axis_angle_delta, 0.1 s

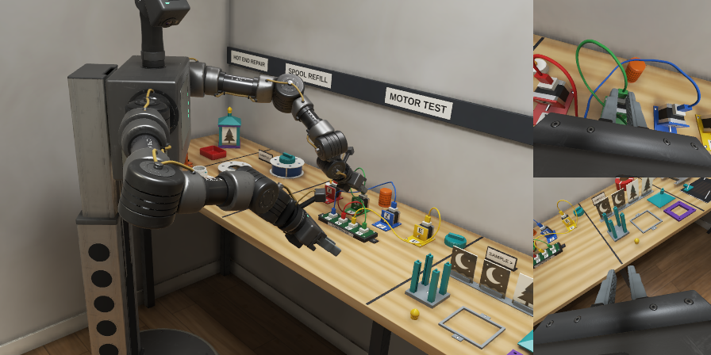R 507 -406 995, 74 20 -64, 26 -97 0, 22. L 714 195 882, 64 47 -61, 62 -79 3, 16. Base. Camera 284 -1487 1615, 5 92 -38, 100 -4 3

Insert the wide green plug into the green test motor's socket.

right position: 0.1 0.0 -0.1; rotation: -0.46 0.89 0.06 0.1
left position: -0.5 0.3 -1.0; rotation: -0.34 0.94 0.00 1.2; gripper: 0.0
base: 0.0 0.0 0.0
